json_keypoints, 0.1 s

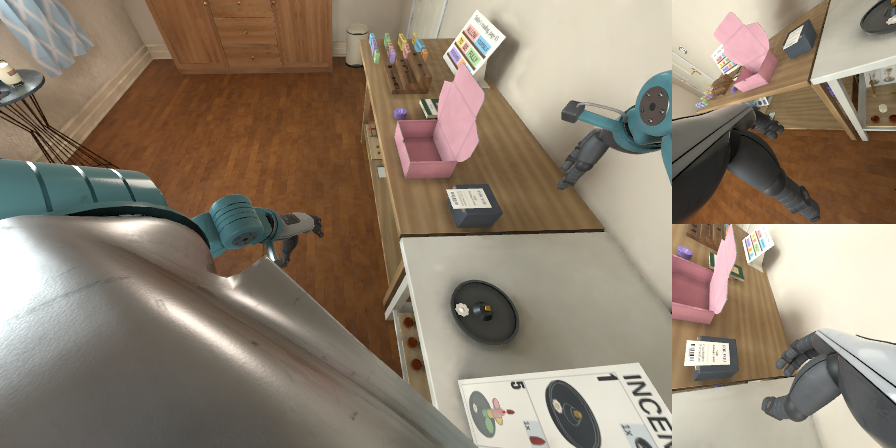R 643 -42 328, 0 0 -100, 100 0 0, 42, tips 15 18 124, 24 75 125, 6 75 125. L 265 312 132, -2 0 -100, -100 0 2, 96, tips 15 12 123, 21 -106 124, 4 -106 125. Base. Head 42 55. Camera 94 48 663, 43 38 -82, 67 -74 0
{"right": {"points": [642.7, -42.2, 448.2, 611.9, -42.2, 328.2, 673.8, -42.2, 328.2], "thumb": [15.2, 18.1, 124.1], "index": [23.7, 75.2, 125.4], "middle": [6.0, 74.9, 125.3]}, "left": {"points": [267.8, 311.4, 251.6, 207.4, 311.6, 132.8, 323.4, 311.6, 130.5], "thumb": [15.1, 12.0, 123.1], "index": [21.2, -105.6, 124.2], "middle": [4.1, -106.2, 125.3]}, "base": [0.0, 0.0, 0.000], "head": [0.733, 0.960]}

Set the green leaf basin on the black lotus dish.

{"right": {"points": [642.9, -42.2, 448.5, 611.8, -42.2, 328.5, 673.9, -42.2, 328.4], "thumb": [15.2, 17.6, 124.4], "index": [23.7, 75.2, 125.3], "middle": [6.0, 75.1, 125.4]}, "left": {"points": [269.0, 311.4, 228.6, 207.4, 311.6, 110.4, 323.4, 311.6, 106.9]}, "base": [-0.1, -0.1, 0.000]}
